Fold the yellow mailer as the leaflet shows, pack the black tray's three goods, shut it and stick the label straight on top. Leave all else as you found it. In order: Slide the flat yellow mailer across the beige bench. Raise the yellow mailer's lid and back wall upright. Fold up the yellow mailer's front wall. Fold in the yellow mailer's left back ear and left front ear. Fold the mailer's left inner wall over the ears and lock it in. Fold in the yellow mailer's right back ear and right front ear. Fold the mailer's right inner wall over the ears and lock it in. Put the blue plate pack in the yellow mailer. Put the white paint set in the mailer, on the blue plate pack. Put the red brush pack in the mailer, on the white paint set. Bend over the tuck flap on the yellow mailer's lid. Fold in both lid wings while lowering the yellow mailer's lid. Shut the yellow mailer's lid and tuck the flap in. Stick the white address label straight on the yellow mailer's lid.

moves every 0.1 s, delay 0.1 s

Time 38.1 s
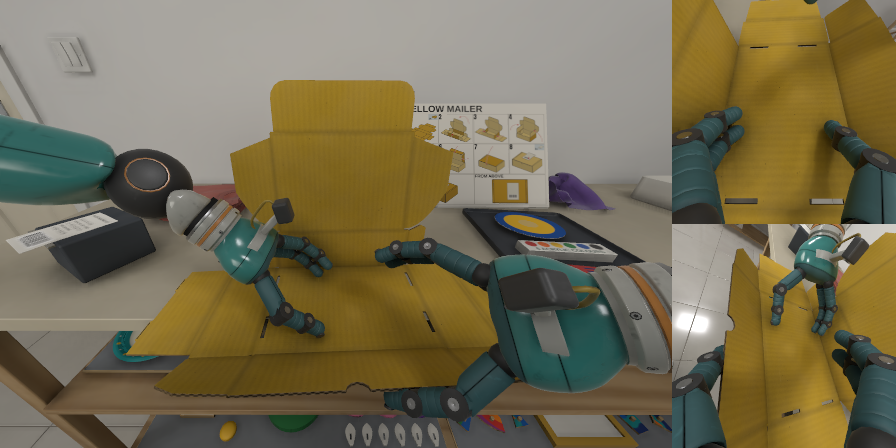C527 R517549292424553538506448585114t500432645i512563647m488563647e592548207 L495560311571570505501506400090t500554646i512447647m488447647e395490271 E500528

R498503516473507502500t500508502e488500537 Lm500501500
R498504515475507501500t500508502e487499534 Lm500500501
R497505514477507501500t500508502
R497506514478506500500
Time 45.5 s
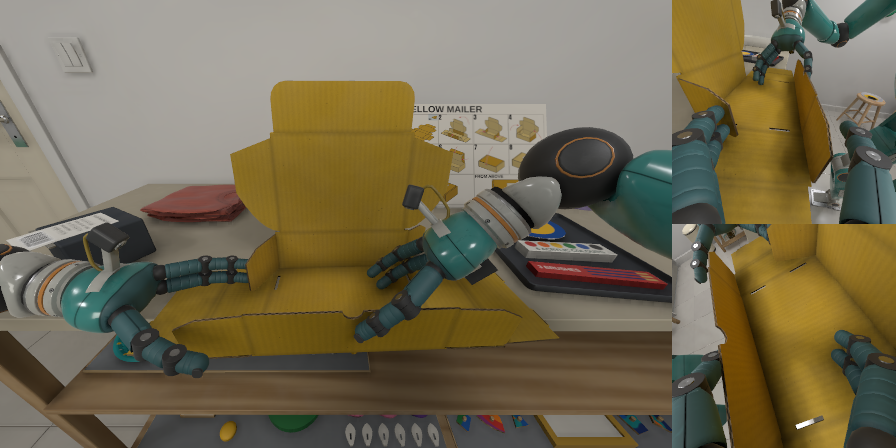C527 R515556305431572502527524593109t500436646i512563647m488562647e605527250 L467554299598521505506494400122t500570646i512429647m488432647e383520231 E500528

L501503511502501500500t500468502i500526503m500524503
Rm500512498 L501502512t500465500i500528502m500527502
Rm500512498 L501501512t500474497i500522500m500521500
Rt500502500 L501501514t500483496i500514498m500513498
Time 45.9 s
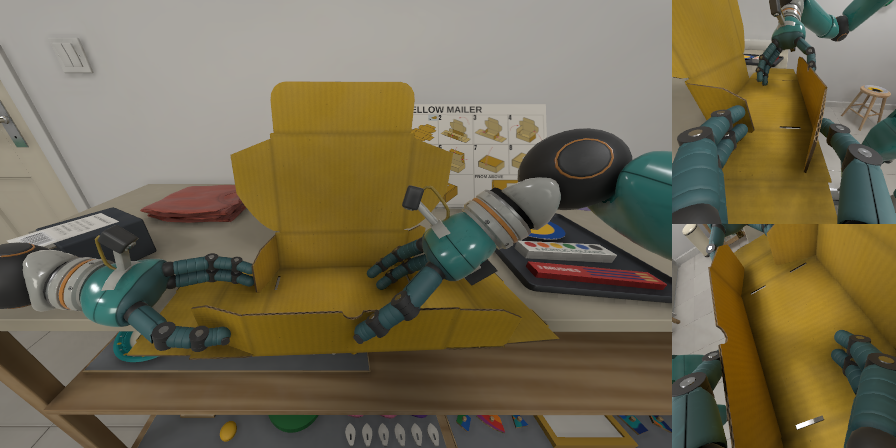C527 R515557305431572502527524593109t500436646i512563647m488562647e605527250 L467555303598520504504500400072t500542650i512453650m488454651e385522235 E500528

L502501513t500494496i500507497m500506497
Rm500512497 L502501511t500488493i500514494m500513494
L502501508t500501497i500501497m500501497
Rt500501500m500513497 L503502506t500508500i500494499m500494499
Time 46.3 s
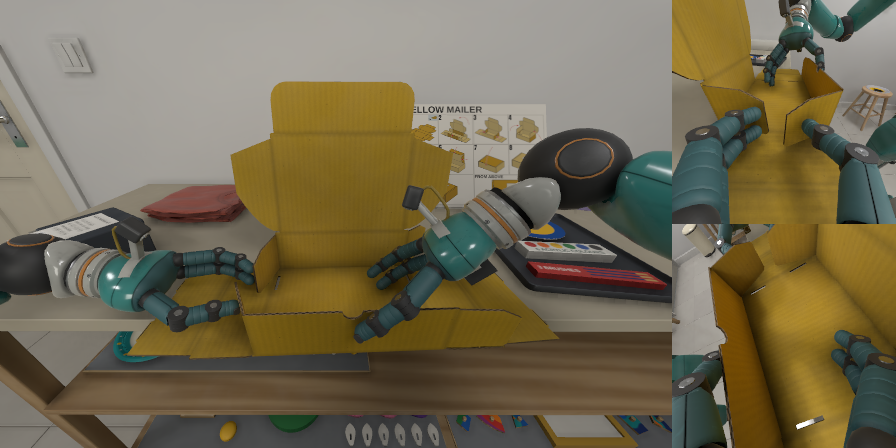C527 R515556305431572502527524593109t500437646i512563647m488562647e605527250 L468555307598520504504500400045t500529646i512467648m488467648e387522238 E500528

L504501504t500515502i500487501m500487501
L504501503t500514502i500488501m500488501
L504501502t500511501i500491501m500491501
L504501501t500508500i500493500m500494500
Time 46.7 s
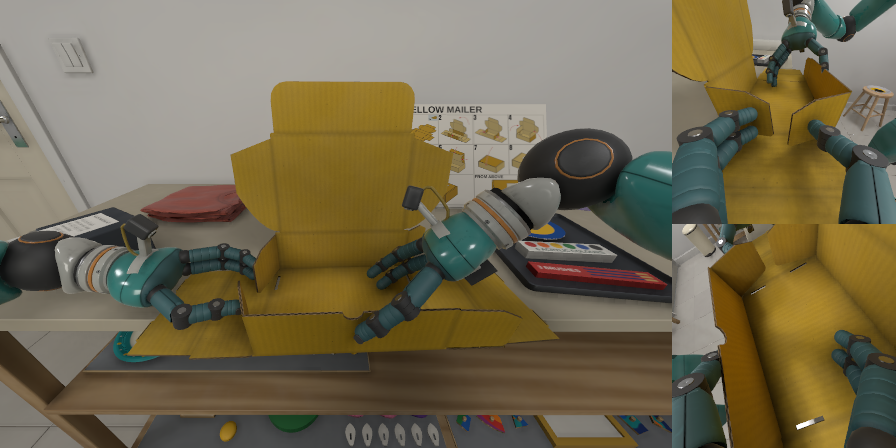C527 R515557305431572502527524593110t500436645i512563647m488562646e605527250 L469555309598520504504500400056t500535645i512463646m488463646e389522240 E500528

Rm500513497 L505501501t500506500i500495500m500495500
L506502502t500505500i500496500
Rm500514497 L508501502
L512501502t500503500i500497500m500498499
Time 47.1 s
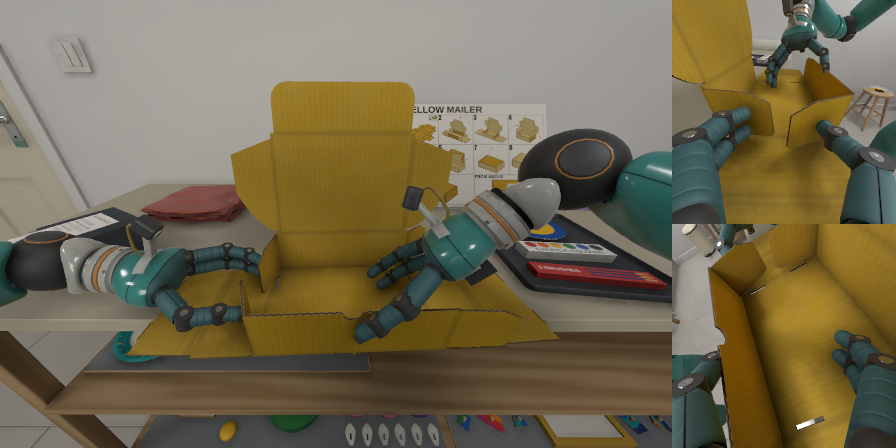C527 R515557305431572502527524593110t500436645i512563647m488563646e605527250 L471555309598520504504500400074t500545645i512455646m488454647e389523240 E500528

L517501502t500504500i500496500m500496500
L523501502t500505500i500495500m500496500
L526501502t500506500i500495500m500496500
L528501503i500496500m500498500e508503508
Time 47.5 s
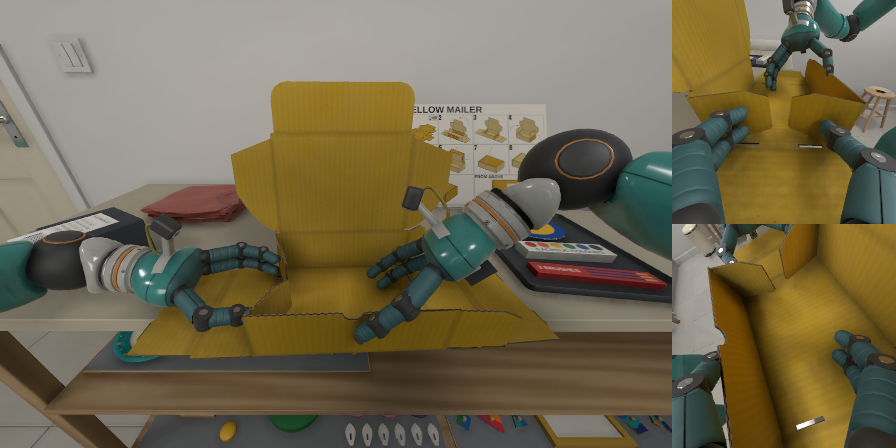C527 R515557305431572502527524593110t500436645i512563647m488563646e605527250 L476555309598520504504500400079t500548645i512453646m488452647e392524241 E500528

Rt500502501 L528501503t500504500
R502517500 L522502502i500497500
Rm500514498 L514501502t500505500i500496500m500498500
L500501501i500496500
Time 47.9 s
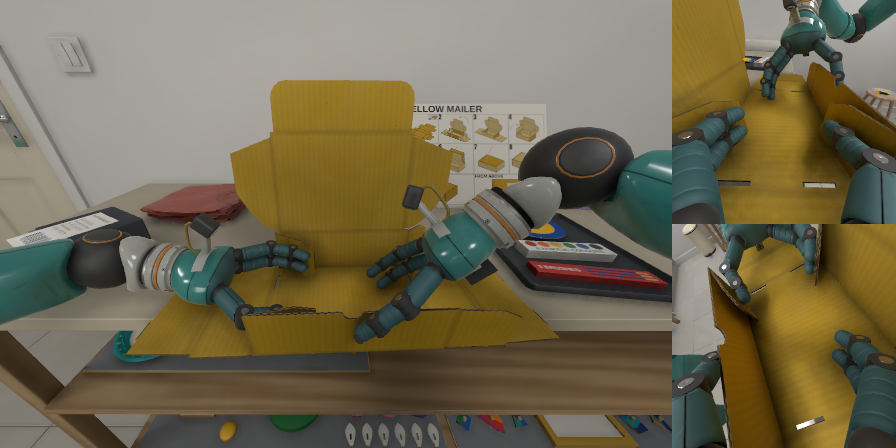C527 R515556305431572502527524593110t500435645i512563647m488563646e605527250 L488555310598520504504500400087t500553645i512449646m488449647e396526245 E500528

L487501501i500496500
Rm500514497 L475502501
L468502501500500500500
L467501501t500501500
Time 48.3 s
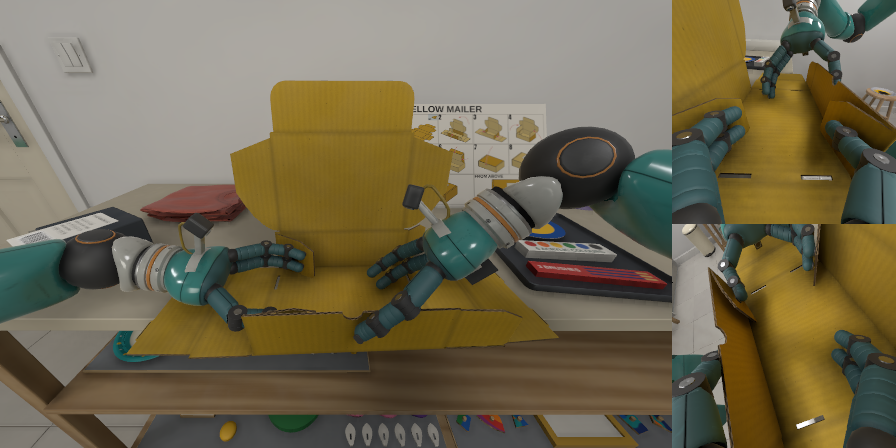C527 R515556305431572502527524593110t500436646i512563647m488563647e605527250 L484555310598520504504500400092t500555645i512446647m488448647e394525243 E500528

Rm500515496 L471501501i500499500
Rt500503500 L478501501t500499500i500501500e491493496
L486501502i500502500
L493501502t500498500
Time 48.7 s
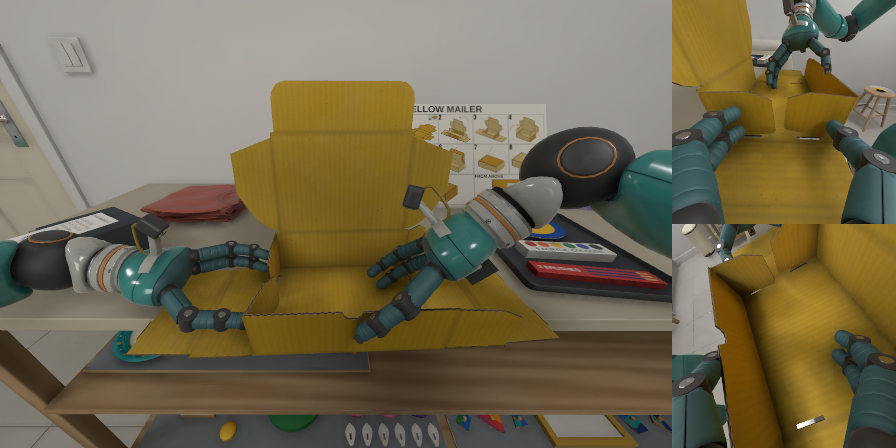C527 R515556305431572502527524593110t500436646i512563647m488563647e605527250 L471555309598520504504500400093t500556645i512445647m488448647e389523240 E500528

hold
Rm500515496
Rt500502501
Rm500515495
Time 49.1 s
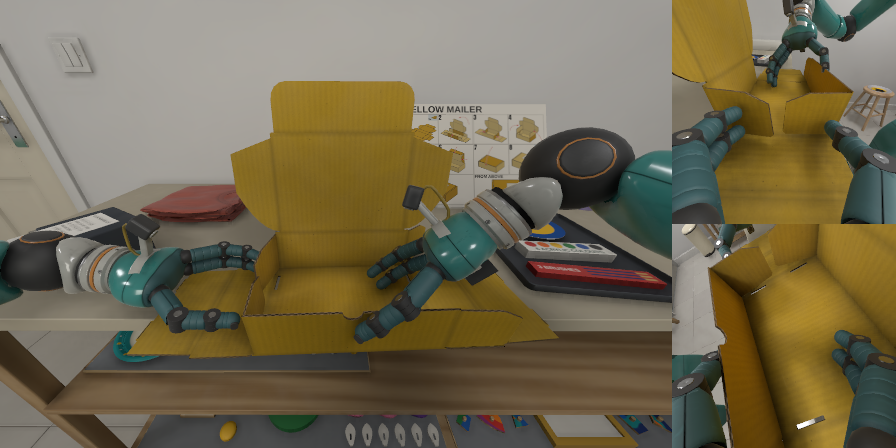C527 R515556305431572502527524593109t500436645i512563647m488563647e605527250 L469555309598520504504500400090t500554645i512446647m488448647e388522240 E500528

hold
hold
hold
L501502503
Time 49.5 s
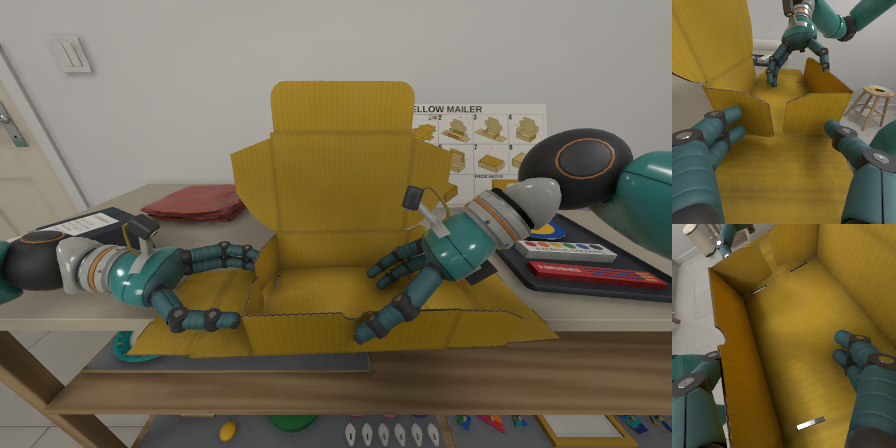C527 R515556305431572501527524593110t500436646i512563647m488563646e605527250 L469555309598520504504500400090t500554645i512446647m488448647e388522240 E500528

hold
Rm500514497 L500502503
hold
hold
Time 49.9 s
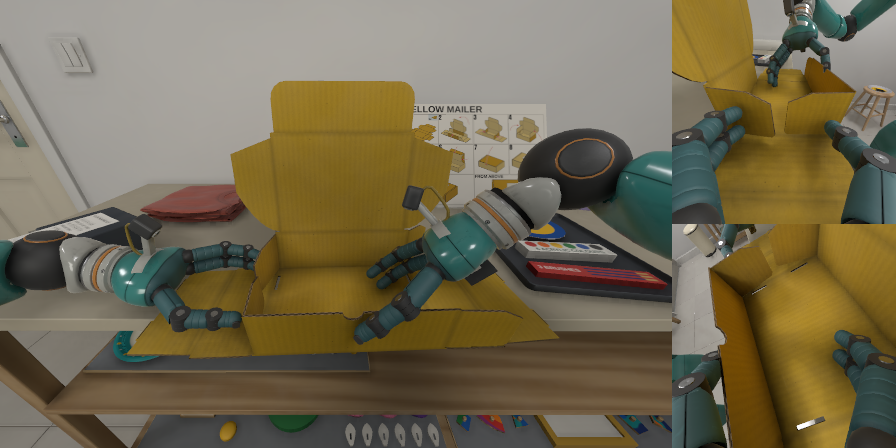C527 R515556305431572501527524593110t500436646i512563647m488563646e605527250 L470555310598520504504500400090t500554645i512446647m488448647e389522240 E500528

Rt500502500 L492496497506500502500t500497500i500503500m500503500
L482491492514500505500t500489500i500512500m500511500
L474489485522499507500t500489500i500512500m500512500
L470491479528499509500t500491500i500512500m500512500
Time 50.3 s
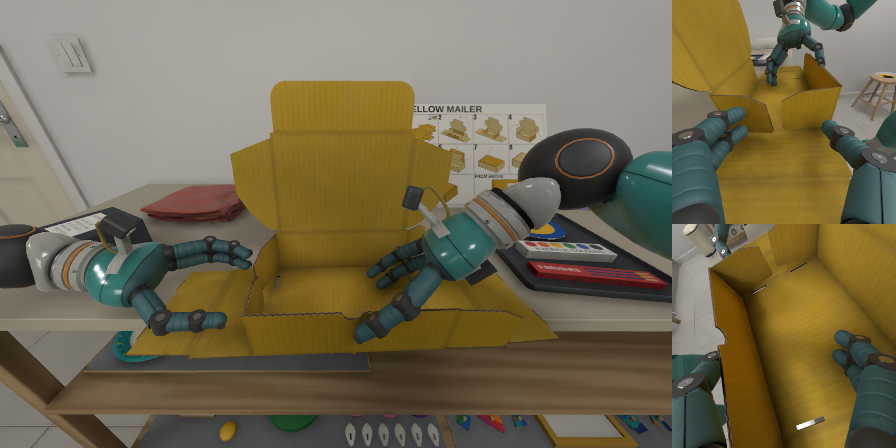C527 R515556305431572501527524593110t500436645i512563647m488563646e605527250 L464552307597525508504515401078t500548646i512453647m488453647e385520236 E500528

L471497473530500510500t500495500i500512500m500512500
Rt500502501m500514498 L474503469531500510500t500496500i500512500m500512500
L478510467531499510500t500495500i500511500m500510500e488494444
L481515467531498511500t500489500i500505500m500505500
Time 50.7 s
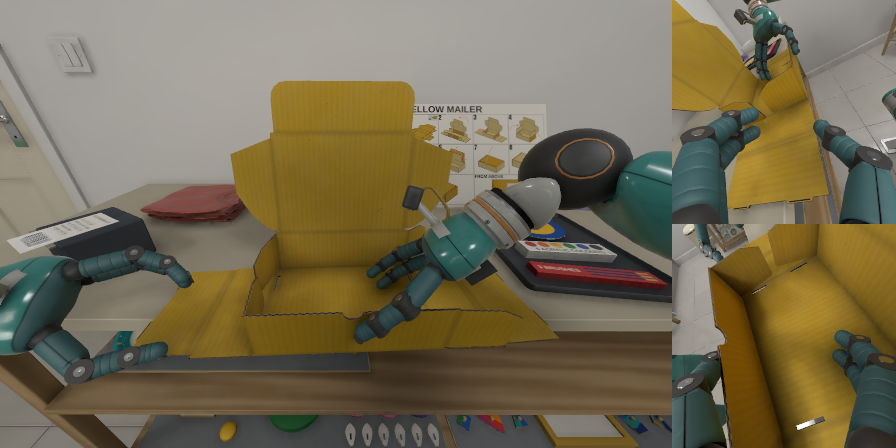C527 R515556305431572502527524593110t500436645i512563647m488563646e605527250 L452552294592533523499559419057t500541646i512466647m488467647e375516216 E500528

Rm500515497 L486519470532498510500t500499500i500501500m500501500
L491523475532498509500t500491498i500507498m500508498
L496527482530498508500t500496500i500502500m500502500
L499531489528499507500t500495500
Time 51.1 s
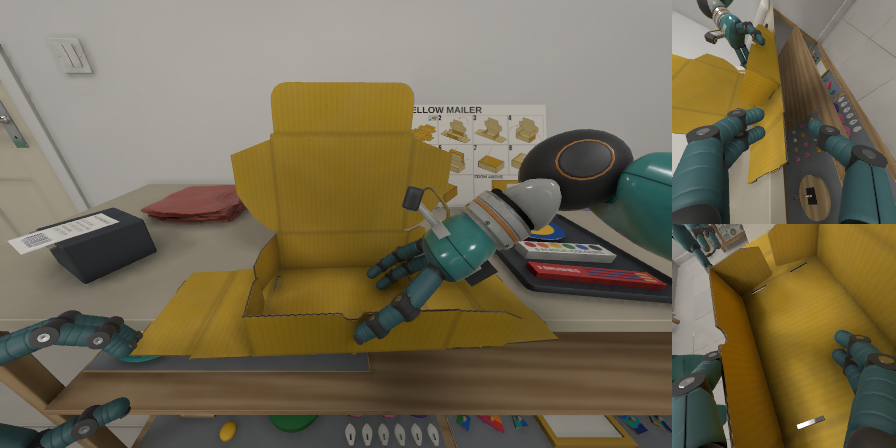C527 R515557305431572502527524593110t500436646i512563647m488563647e605527250 L447560282585531542490589455044t500533645i512472646m488473646e378520191 E500528

L498534495523500505500t500497500i500502500m500501500
Rm500515496 L497535501518500504500t500486496i500511497m500510497e530525493
L497532508511499503500t500499500i500499500m500499500
L496527513505500502500
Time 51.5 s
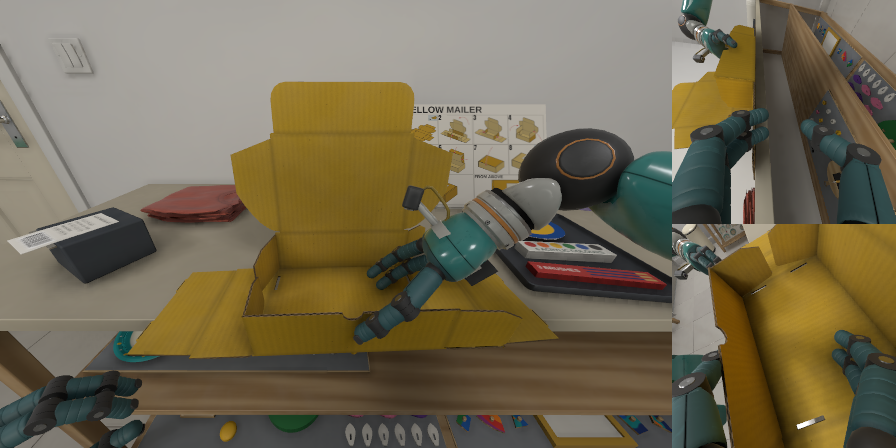C527 R515556305431572502527524593110t500436646i512563647m488563647e605527250 L445574280583521552484598486029t500524644i512478645m488478645e394532181 E500528

Rt500501500 L497518519502500501500
R502517500 L499512522i500497501
L501506519
L501501515
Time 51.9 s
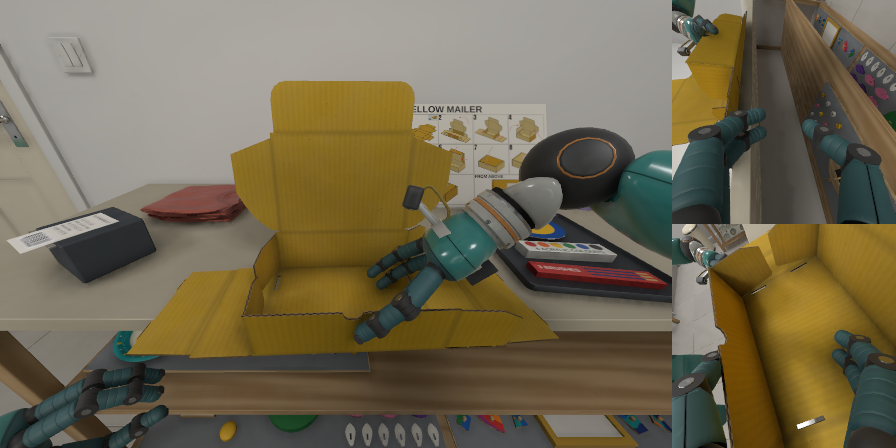C527 R515556305431572502527524593110t500436646i512563647m488563647e605527250 L444581287582520553483598489040t500529645i512472647m488473646e398538188 E500528

Rm500515495 L500492510
Rt500502500 L499482505499500501500
L499473503498501502500e481486496
R502516500 L500468503498501503500e476481498
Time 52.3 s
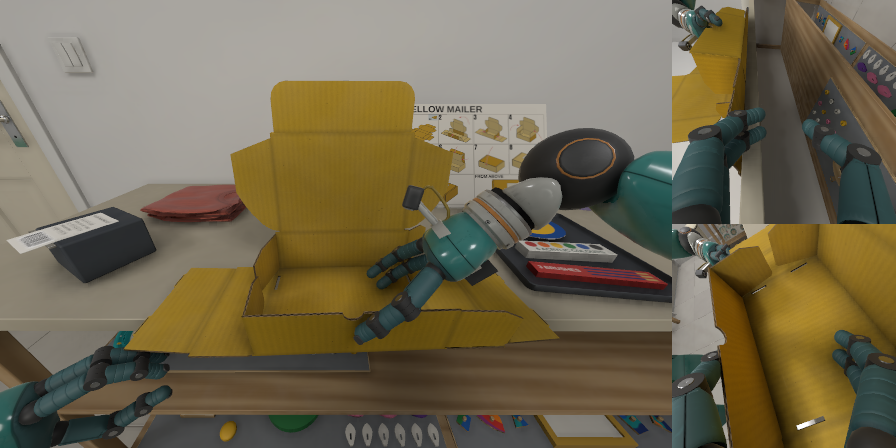C527 R515556305431572501527524593110t500436645i512563647m488563646e605527250 L444575291582522553482598488040t500529645i512472647m488473646e397537191 E500528

L503467504498502504500
Rm500514497 L506466506497504505500m500499500
L510467509496507506500
R502517500 L513469511497509506500
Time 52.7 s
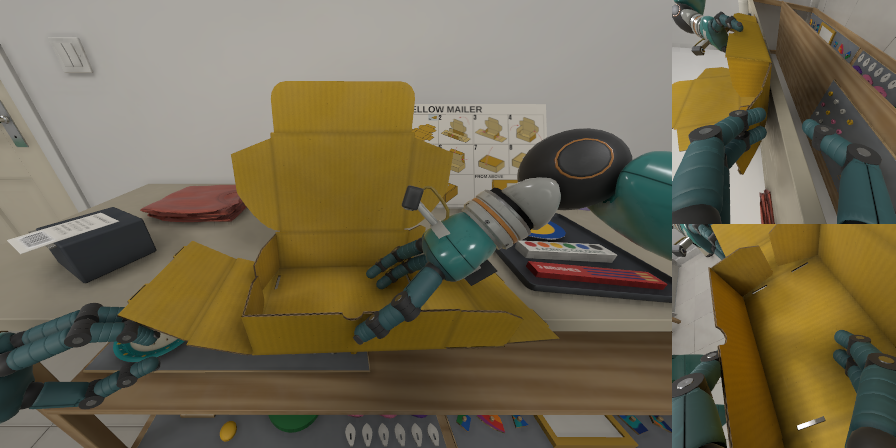C527 R515556305431572501527524593110t500436645i512563647m488564646e605527250 L446563291583528549475596486040t500529645i512472647m488473646e386528192 E500528

Rt500501501 L517473515497511506500i500499500
Rm500512498 L520476518497512505500
L522479520498513504500i500498500
Rm500508499 L523482522499513502500
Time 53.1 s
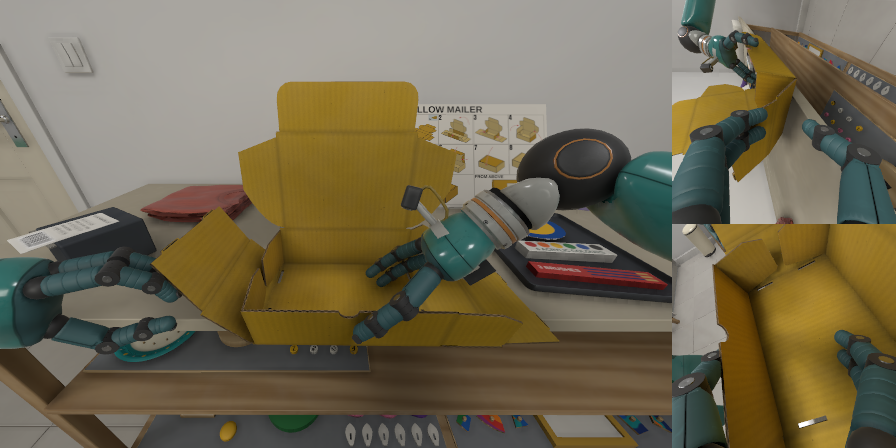C527 R514556305431572502527524593113t500436646i512563647m488568645e605527250 L454549297587539531464592487039t500529645i512474646m488472647e378520207 E500528

Rm500506499 L524486522499513500500i500497500
Rm500505499 L525489520499512498500i500496500e513502542
Rt500504501i500497501m500498502 L525492517500511498500
Rt500509501i500493501m500492502 L524495515500509499500i500496501
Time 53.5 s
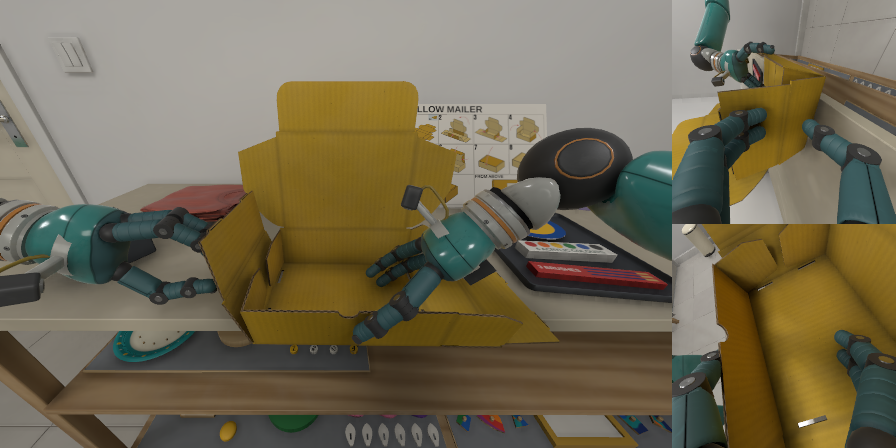C527 R514556305431572502527523593113t500435646i512563647m488568645e605527250 L464543305591538514462592494040t500529645i512473646m488472647e381520227 E500528

Rt500514502i500490502m500487503 L522497512500507503500
Ri500491501 L519499508499505510500
Rt500508501i500495500 L516499505499503520500
R502517496t500504500i500500499m500492502 L513499504499501527500i500499501
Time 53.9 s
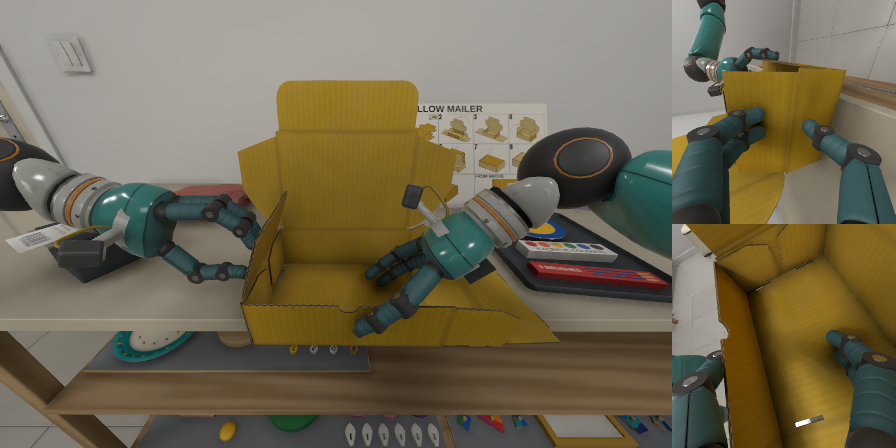C527 R515556306431572502527523593100t500442647i512553648m488565646e605527250 L473541309588547504453588497041t500529645i512471646m488472647e386519240 E500528

Rt500501500i500503499m500493502 L512500503499500532500
Rt500499500i500505500m500494502 L511501502498500536500
Rt500499500i500504500m500495502 L510502502498499537500
R502518496t500499500i500504500m500496502 L509502502499499536500
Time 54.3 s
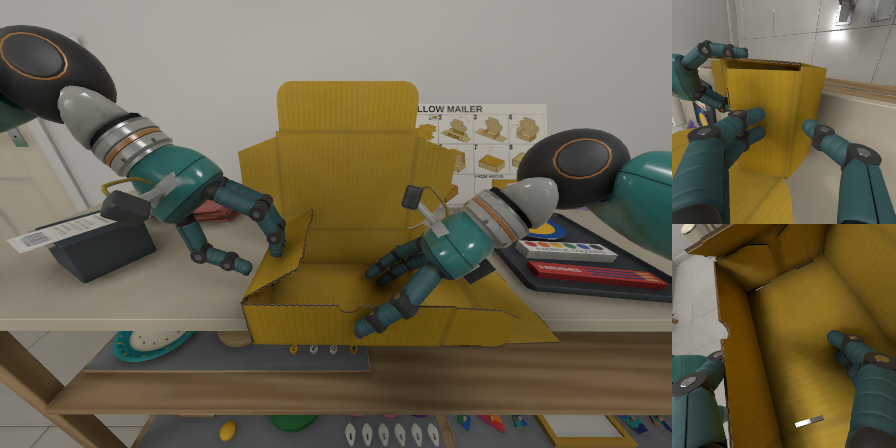C527 R515557306431572502527523593103t500441646i512556648m488565645e605527250 L477542309555583502417555497041t500529645i512471647m488472647e388504258 E500528

Rt500499500 L507503502499499533500
Ri500502499 L506504502499499529500
Rt500499499m500497501 L505507502499500523500i500500501
L503510501500500516500i500501500
